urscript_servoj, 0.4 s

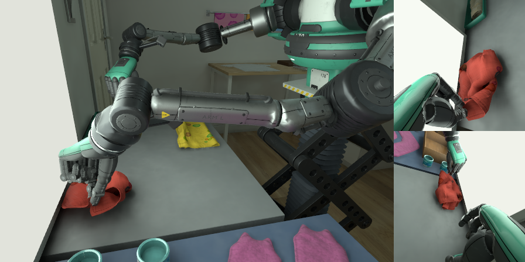R joints 73 31 -64 71 88 -62 -27, 608 -82 880, -8 6 -100, 53 85 1, 39, tips 15 9 124, 15 84 125, 7 43 74, -10 41 66, -22 39 60. L joints 55 28 -32 58 64 -60 -57, 674 241 803, 21 11 -97, -56 83 -2, 0, tips 15 -39 125, 16 -53 126, 6 -44 65, -10 -42 58, -22 -41 53. Torso joints 238. Base. Camera 578 635 1089, -22 -89 -39, -97 23 2
servoj([1.2782, 0.5462, -1.1224, 1.2352, 1.5284, -1.0902, -0.4709]) # right
rq_move(151) # right
set_thumb([0.015, 0.009, 0.124]) # right
set_index([0.015, 0.084, 0.125]) # right
set_middle([0.007, 0.043, 0.074]) # right
set_ring([-0.010, 0.041, 0.066]) # right
set_little([-0.022, 0.039, 0.060]) # right
servoj([0.9547, 0.4894, -0.5592, 1.0173, 1.1109, -1.0397, -0.9901]) # left
rq_move(255) # left
set_thumb([0.015, -0.039, 0.125]) # left
set_index([0.016, -0.053, 0.126]) # left
set_middle([0.006, -0.044, 0.065]) # left
set_ring([-0.010, -0.042, 0.058]) # left
set_little([-0.022, -0.041, 0.053]) # left
set_torso([0.238])
set_base([0.000, 0.000, 0.0000])

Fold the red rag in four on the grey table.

servoj([1.2134, 0.6553, -1.0795, 1.3712, 1.5576, -1.0486, -0.3270]) # right
rq_move(149) # right
set_middle([0.007, 0.043, 0.075]) # right
set_little([-0.021, 0.039, 0.060]) # right
servoj([0.8401, 0.5896, -0.4958, 1.3293, 1.0582, -1.0418, -0.6832]) # left
set_thumb([0.016, -0.049, 0.122]) # left
set_index([0.018, -0.044, 0.123]) # left
set_middle([0.006, -0.044, 0.067]) # left
set_ring([-0.011, -0.042, 0.058]) # left
set_little([-0.022, -0.040, 0.054]) # left
set_base([0.000, 0.000, 0.0001])
